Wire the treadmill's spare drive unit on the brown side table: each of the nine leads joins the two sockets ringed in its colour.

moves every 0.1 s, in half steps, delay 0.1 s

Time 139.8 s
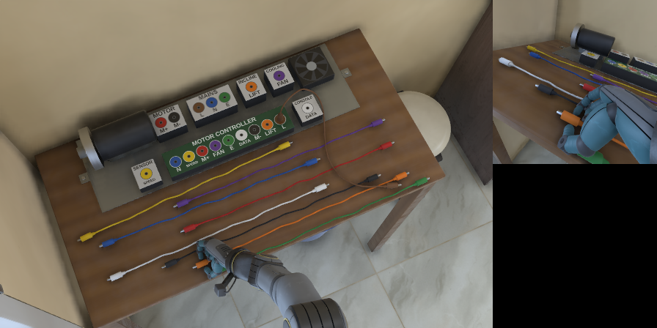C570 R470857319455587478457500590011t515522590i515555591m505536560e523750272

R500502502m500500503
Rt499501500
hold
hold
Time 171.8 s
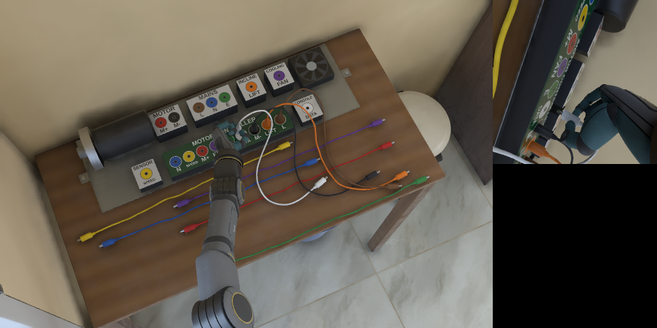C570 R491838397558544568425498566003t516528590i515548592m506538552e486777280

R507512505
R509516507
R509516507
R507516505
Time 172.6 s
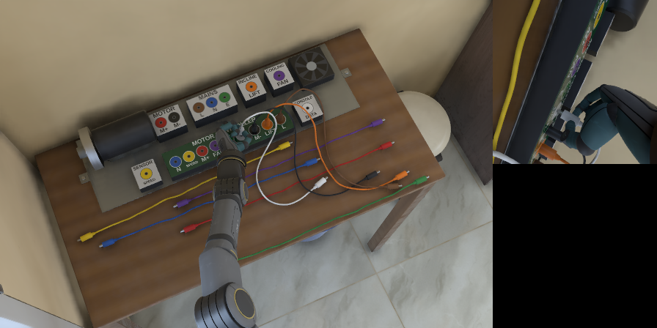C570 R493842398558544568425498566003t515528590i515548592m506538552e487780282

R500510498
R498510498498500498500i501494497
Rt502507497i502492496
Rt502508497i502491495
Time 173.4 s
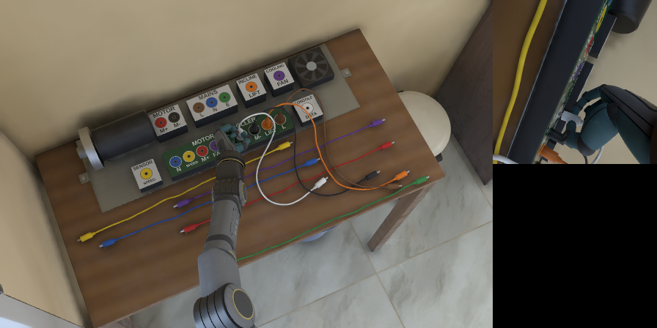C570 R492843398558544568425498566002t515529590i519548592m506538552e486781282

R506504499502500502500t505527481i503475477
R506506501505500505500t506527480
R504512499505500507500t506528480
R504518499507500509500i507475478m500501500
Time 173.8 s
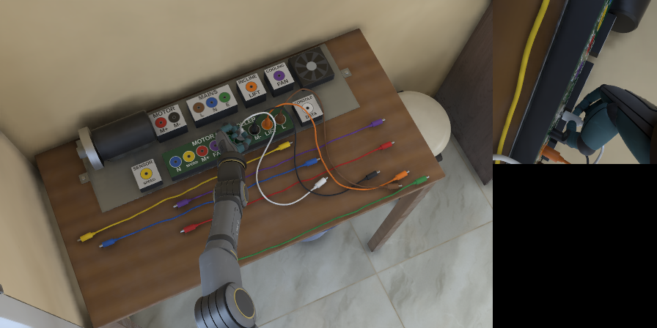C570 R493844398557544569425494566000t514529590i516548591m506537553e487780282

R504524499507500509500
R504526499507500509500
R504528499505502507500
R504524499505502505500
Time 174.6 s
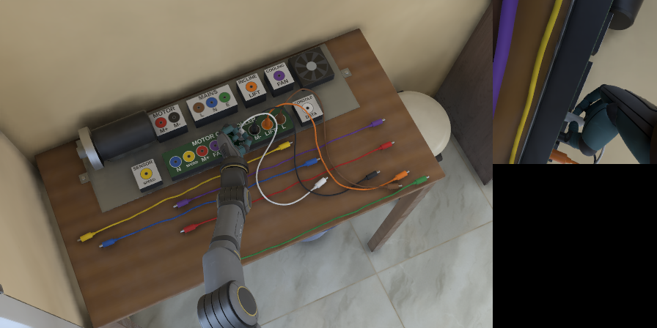C570 R493846398555543572426485565000t511531589i515548591m506538553e488782284

hold
R502506500493500495500t506521486i505479484
R502496500491500491500t502508496i502491496
R500492500490500489500t500499500i500499500
R500490500493500491500t500499500i500501500
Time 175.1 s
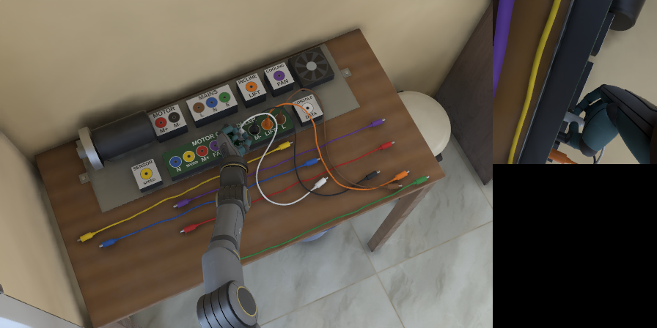C570 R493845397556544570425490566002t512529590i516549592m506538553e487781283

R495476495t499499499i499501499
R490456487498500498500t500498499i500501499
R482432476495500505500t500495500i499505499m500500501
R479418469490502512500t502495501i499506500m500499504
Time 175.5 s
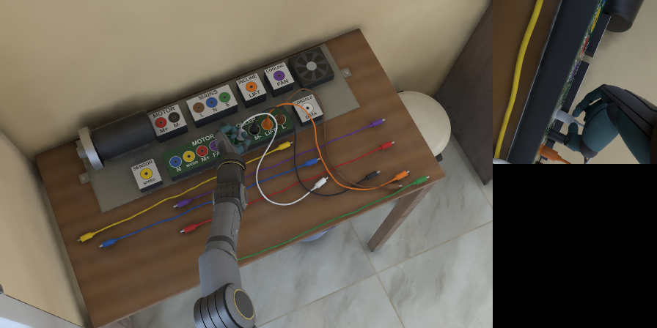C570 R492839396557545569425493566006t511526589i515552591m506538553e486777280

R480412462483504521500t502497501i499504500m500498506
R488414459476506530500m500499506
R495426448473508534500t502500500m500500505
R499438436471508538500
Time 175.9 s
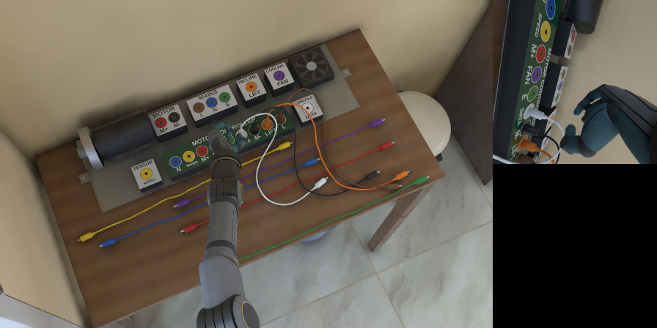C570 R489826389551560562428490569010t513523590i514556591m506537560e491763273

R501458421469508539500
R502472413469508539500
R503486411469510539500m500500501
R501494409469510539500
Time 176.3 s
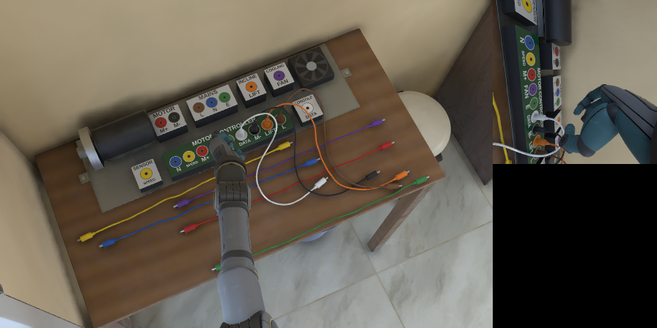C570 R488821375538579548434487574010t514523590i514556591m506537562e500751265

R503498407469510539500
R503500407469508539500
R503500407469508539500
R503500409469508539500e549472450
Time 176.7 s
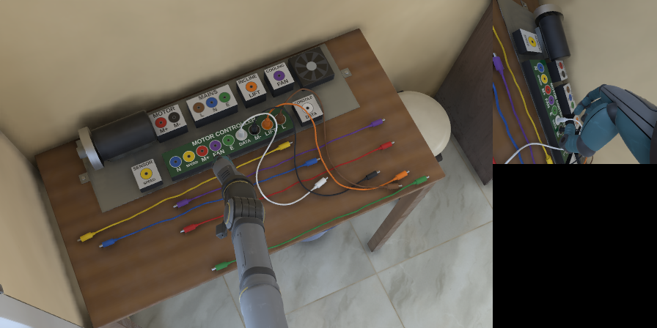C570 R488821356519594529442487580010t514523590i514556591m506537562e510743257

R501500409469508539500
R501504407469508539500
R501510409469508539500
R503520411469508539500
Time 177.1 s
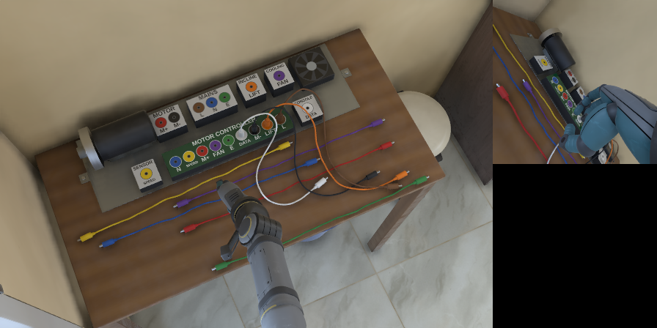C570 R488822342501599514448488584010t514523590i514556591m506537562e517740248

R502534417467508539500
R503548423467508539500
R501562435467508539500
R503572447469508539500
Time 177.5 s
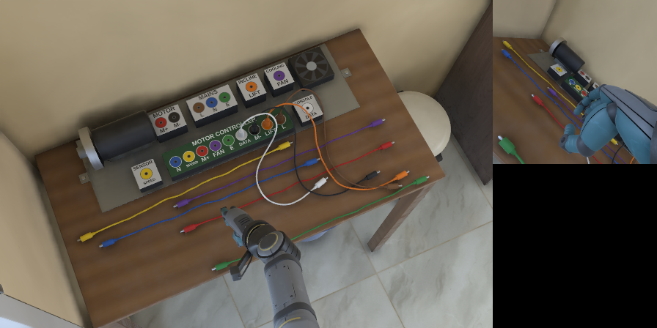C570 R487828328479598496454493588010t514523590i514556591m506537562e520739246

R502574459471508538500
R501572467473508538500
R502570473478508529500
R501566476483506521500
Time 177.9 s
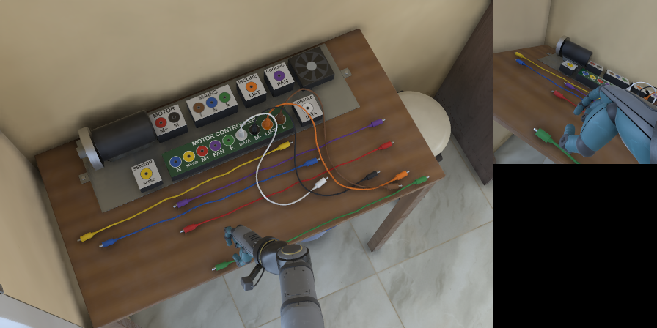C570 R487840321458589483459498591010t514523590i514556591m506537562e518742255

R502546484
hold
hold
hold
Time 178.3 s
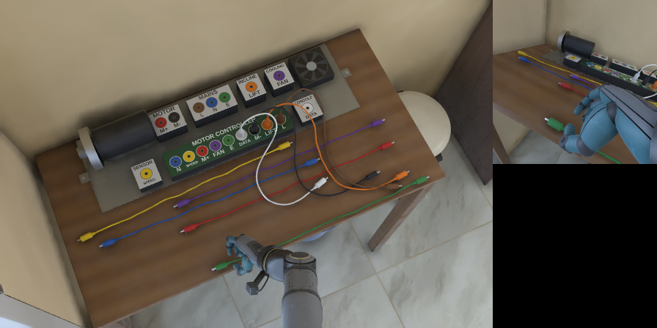C570 R487846319454587480460500592010t514523590i514556591m506537562e517744260

hold
R486514498500502500500
R471528496
R465544493500504500500
R471548494500504500500
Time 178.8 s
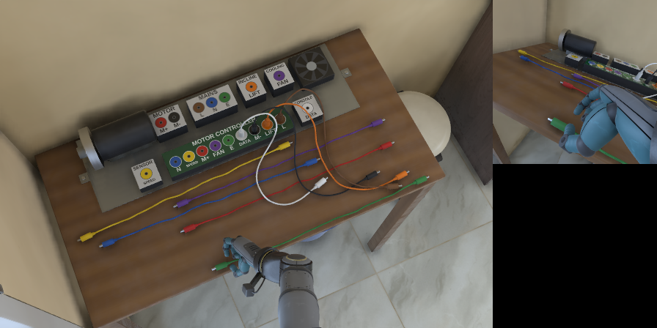C570 R483850318454587480461500592010t514523590i514556591m506537562e516745262

R481546497500504500500
R492538499
R498524500
R500512500
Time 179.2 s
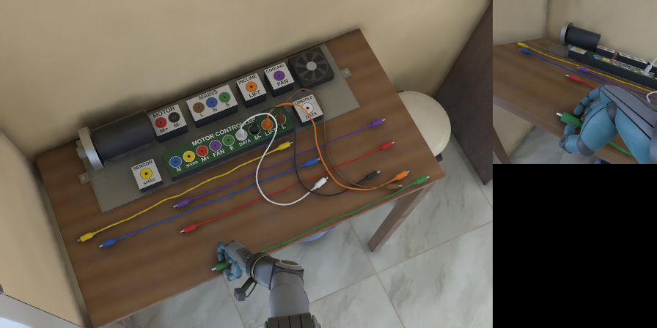C570 R481857318454587481463500593010t514523590i514556591m506537562e514748267

hold
hold
Rm499500500
hold
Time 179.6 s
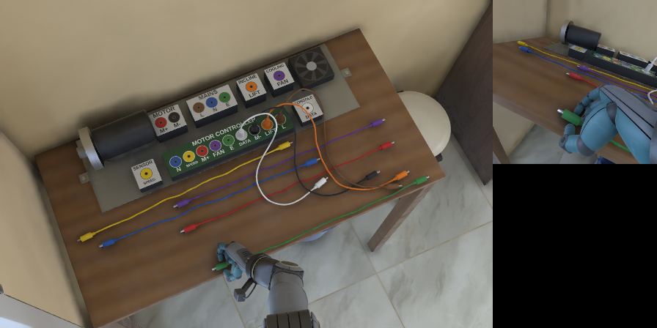C570 R481857318454587481463500593010t514523590i514556591m505537562e513748268

Rt500504500i500496500
hold
Ri500496500
Rt500502500i500495500
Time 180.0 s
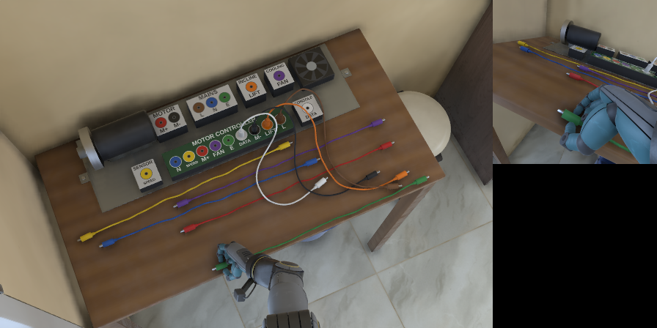C570 R481857318454587481463500593005t514527590i515552591m505537562e513748267

Rt500502500
Ri500497500
Rt500500499i500498499
Rt500504497i501494496m500500498
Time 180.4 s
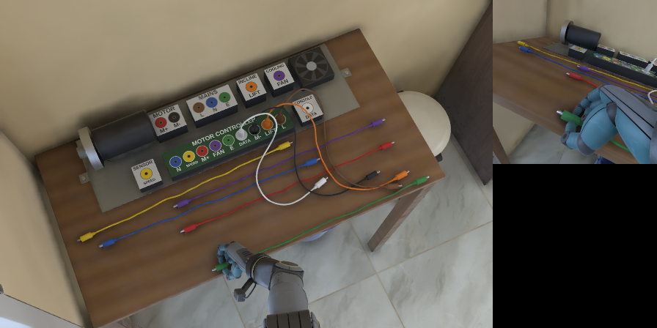C570 R481857318454587481463500593004t514527590i515550592m505537562e513748267

Rt501509495i502490494m501500497
Rt501508496i502491495
R500490502t501505498i501495498m500500497
R499474506t501504499i501496499
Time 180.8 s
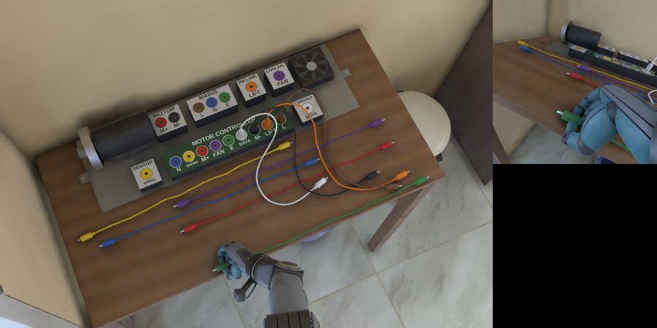C570 R481856318454587481463500593002t515528589i516549591m505537558e513748267

R498456514503496495500m500500497
R495442525510490488500
R493434537517482479500m500500497
R489430550522478473500
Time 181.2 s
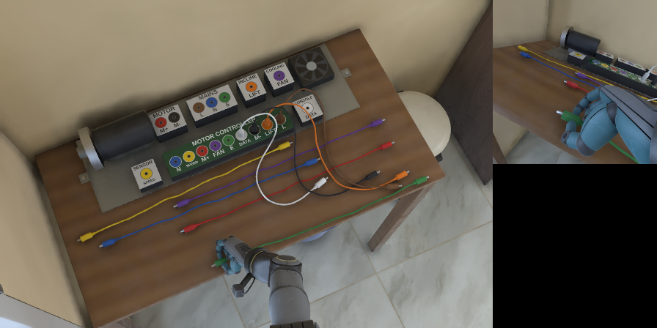C570 R481849321459590483458498591002t515528590i516549591m505537555e515745261

R486428559524474470500
R487428564526474470500m500501498
R487428566528476470500
R490428568530476469500
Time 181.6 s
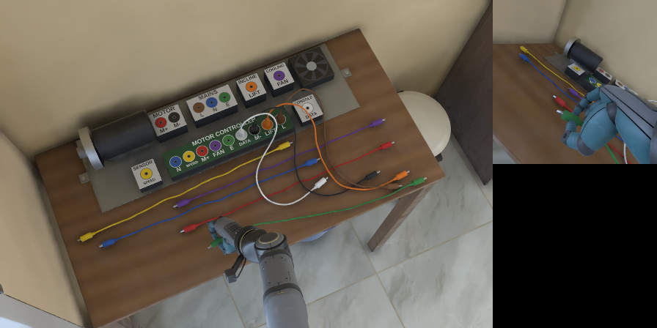C570 R479837331477597492445494583003t515528590i516549591m505537553e515743257

R494430570530478469500
R500434571532478469500
R512440573532480469500i500495497
R525446573534482471500t501506498i501494497
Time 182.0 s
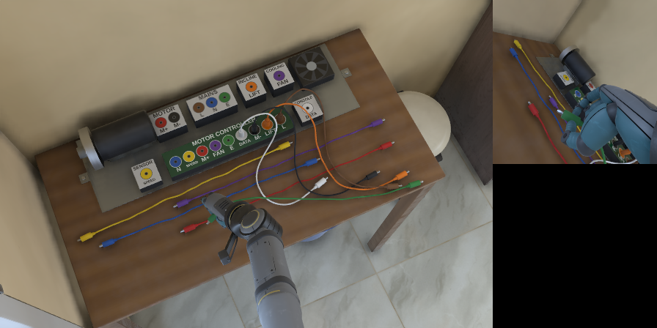C570 R479826343495600508433491574003t515528590i516549591m505538553e513743256

R539454573534484471500t501507497i501492496
R551462572536486471500t501509497
R553470573536488469500t501510496i501491495
R550478578536492469500t501511495i502490494
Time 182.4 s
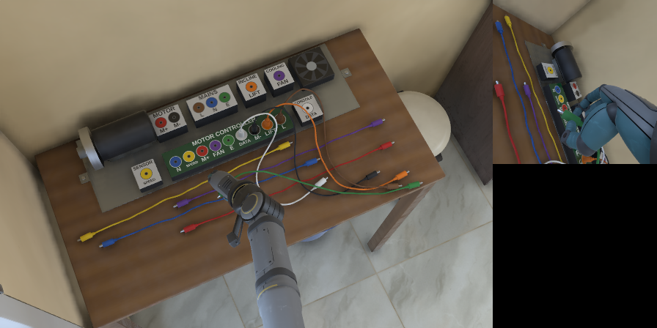C570 R487819356510596528425489566002t515528590i515548591m505538553e513743258

R536486584536494469500
R519492588536496469500
R499500591536500467500
R483506591536502467500
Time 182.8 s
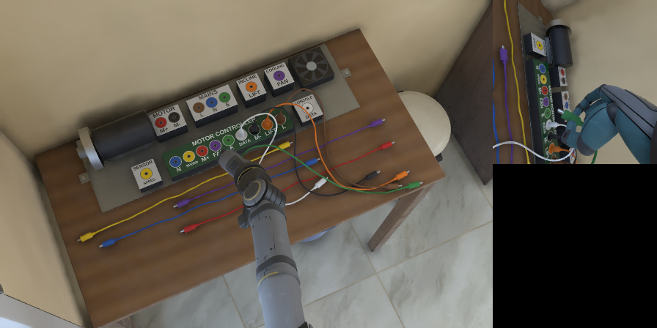C570 R492817371526585547422490561002t515529590i515548591m505538553e512747264

R470512589536504467500
R464522586536506467500
R465534578535508465500e451560555
R467552565533510463500e455566555
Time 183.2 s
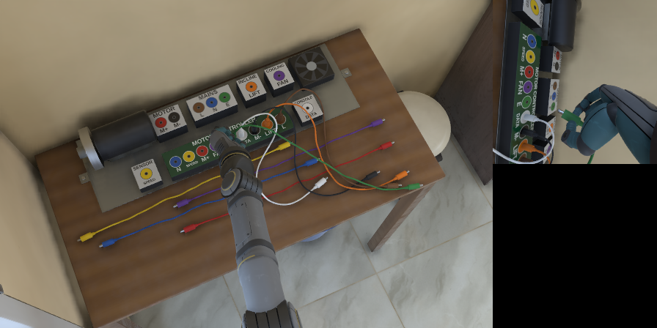C570 R487820386542567561422493562002t515529590i515548591m505538553e504755273

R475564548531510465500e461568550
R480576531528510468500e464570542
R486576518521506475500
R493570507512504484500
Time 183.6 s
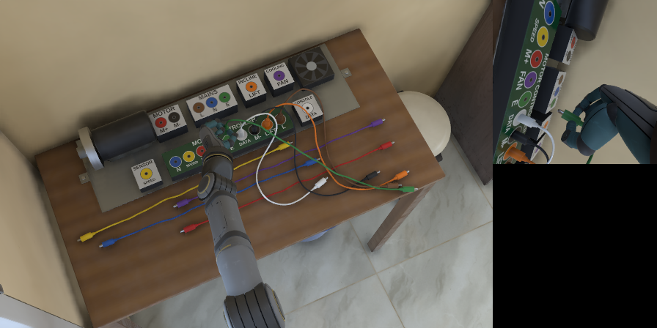C570 R484831393557547567424497565002t515529590i515548591m505538553e498766281

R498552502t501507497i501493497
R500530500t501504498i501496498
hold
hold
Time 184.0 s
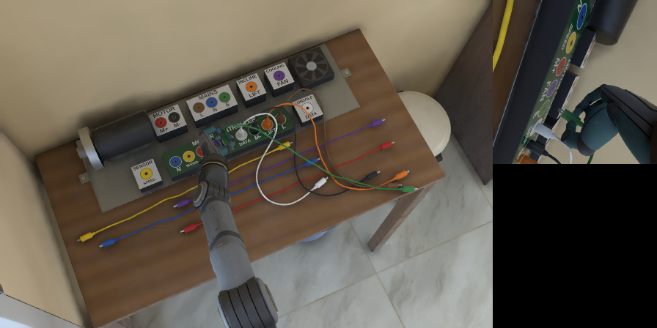C570 R484837393559544568425498566003t515528590i516549591m505538553e496771283

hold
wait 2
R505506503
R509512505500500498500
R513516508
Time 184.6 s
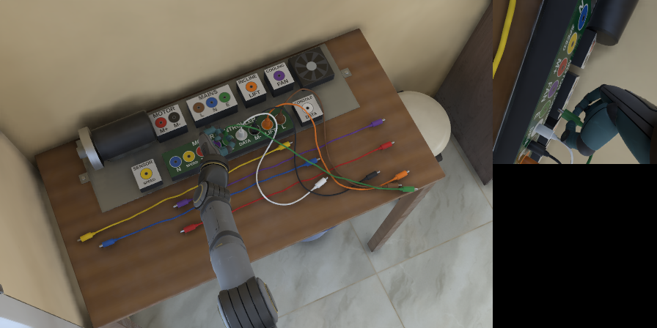C570 R484838393559544568425498566003t515528590i516549591m505538553e496771283

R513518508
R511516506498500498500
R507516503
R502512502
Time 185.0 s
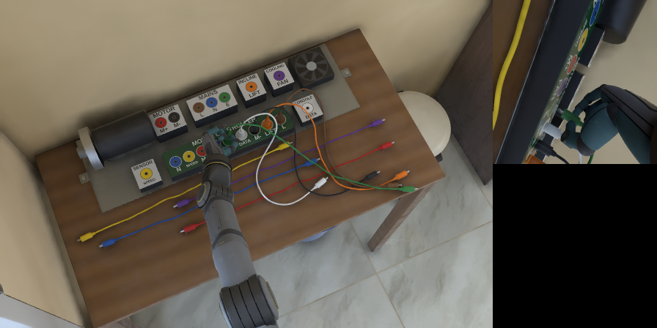C570 R486841395559544568425500566003t515528590i516549591m505538553e497773285

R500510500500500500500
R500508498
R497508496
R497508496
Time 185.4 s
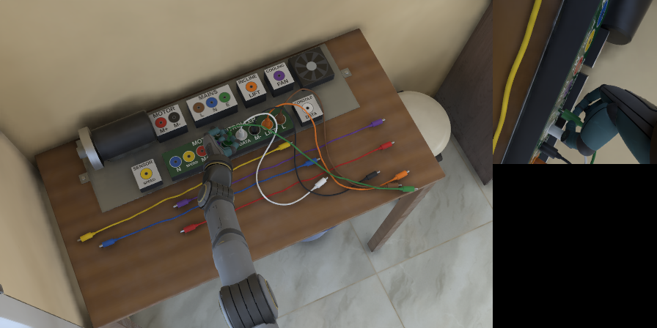C570 R486842395559544568425500566003t515528590i516549591m505538553e497774285

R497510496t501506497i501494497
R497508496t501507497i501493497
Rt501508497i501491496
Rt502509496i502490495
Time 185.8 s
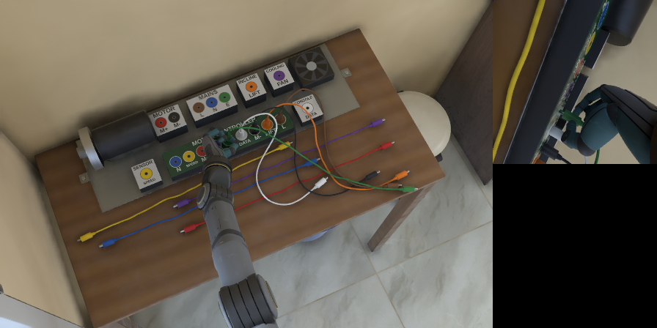C570 R485843394559544568425500566002t515528589i516549591m505538553e496774285

Rt502510495i502489494
hold
hold
Ri498489493
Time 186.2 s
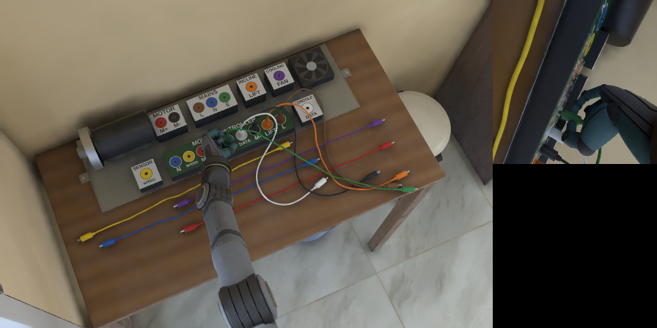C570 R485843394559544568425499566001t515529589i520549592m505538553e496774285

hold
hold
hold
hold
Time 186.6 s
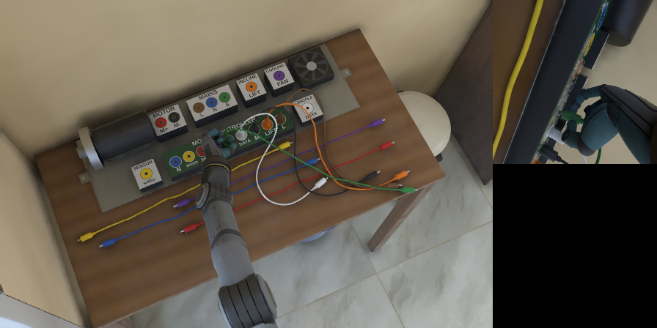C570 R485843394559544568425499566001t515529589i521549592m505538553e496774285

R505506495500500500500t503512495i498485490
R507508495502500502500t504521488i499479482m500500501
R507512495505500505500t505525483i502475477
R506516499505500507500t505525482i505476478
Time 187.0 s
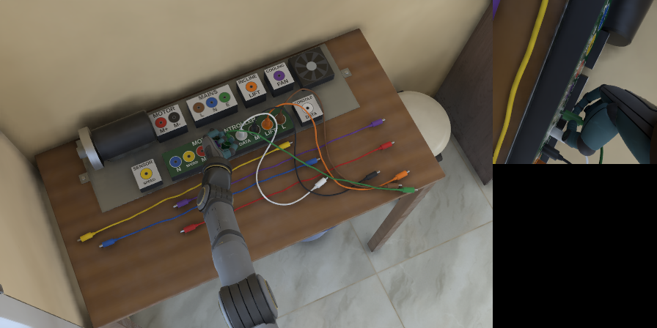C570 R486843394559543568425497566000t514530589i516548591m505538553e497774285

R506520499507500509500t506526481i506475478
R504526499507500509500t506526482m500500499
R504528497505500509500i507475479
R502528498503498508500
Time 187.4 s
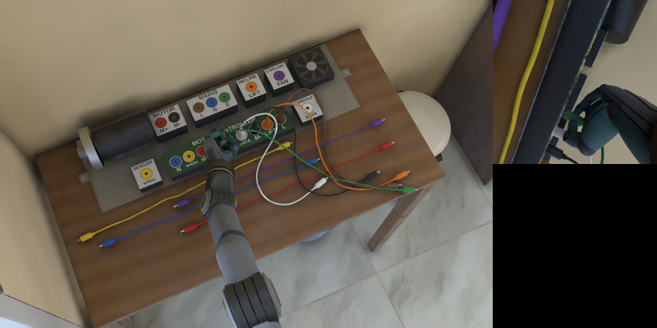C570 R486844394556543571425490566000t513531588i515549591m505538553e498775286

R502526500
R502526502500500502500
hold
Rt507525482
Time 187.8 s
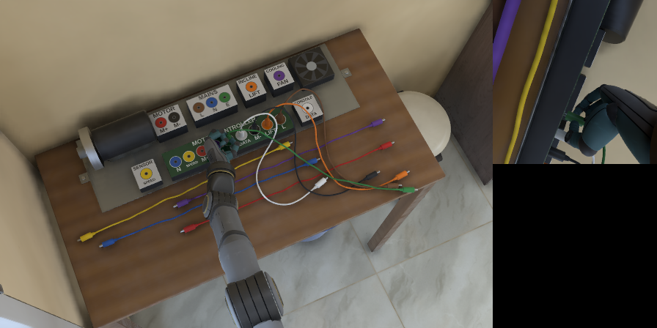C570 R486845394555543572426486565000t511531588i515549591m505538553e499776287

hold
hold
hold
R504504499493500495500t507519487i505479485
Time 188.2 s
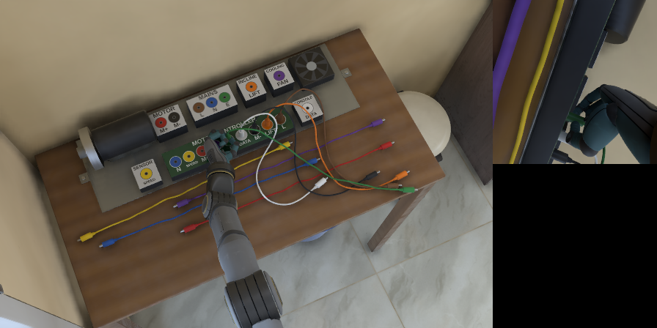C570 R486846394555543571426487566000t510531588i515549591m505538553e499776287

R502492498491500491500t502507496i501491496
R502490498490500489500t500499500i500499500
R502486498493500491500t499499500i500501500
R497472494495500493500t499499499i500501499
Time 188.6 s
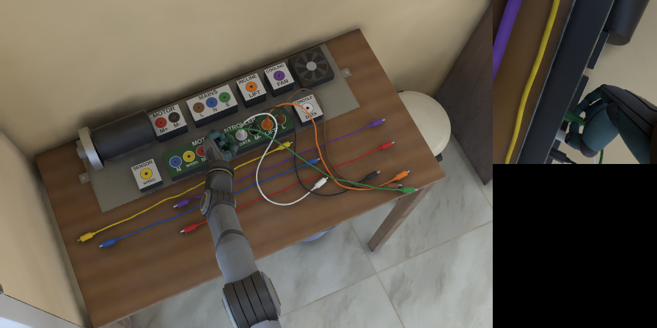C570 R486845394557544569425493566002t511529589i515551592m505538553e498775286

R490454487498500498500t499498499i500501499
R482438476497500507500t500495500i500504499m500500502
R478426471494502517500t502495502i499505500m500499505
R480428471492504527500t503496502i499504500m500498506
